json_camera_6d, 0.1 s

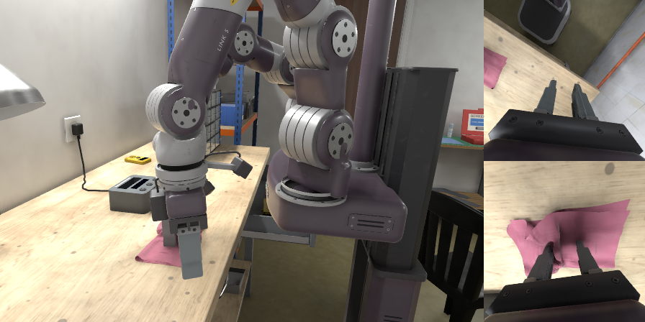R -166 179 799, -4 96 28, -5 27 -96, 46. L -75 148 491, 4 96 29, 23 27 -93, 32. Base. Camera 562, 4 -96 -27
{"right": {"position": [-0.166, 0.179, 0.799], "rotation": [0.998, 0.048, -0.034, -0.046, 0.273, -0.961], "gripper": 0.046}, "left": {"position": [-0.075, 0.148, 0.491], "rotation": [0.971, -0.104, 0.213, 0.234, 0.269, -0.934], "gripper": 0.032}, "base": [0.000, 0.000, 0.000]}

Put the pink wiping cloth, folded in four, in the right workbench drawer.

{"right": {"position": [-0.166, 0.161, 0.794], "rotation": [0.998, 0.047, -0.033, -0.045, 0.272, -0.961], "gripper": 0.046}, "left": {"position": [-0.076, 0.148, 0.492], "rotation": [0.971, -0.105, 0.213, 0.234, 0.269, -0.934], "gripper": 0.032}, "base": [0.000, 0.000, 0.000]}
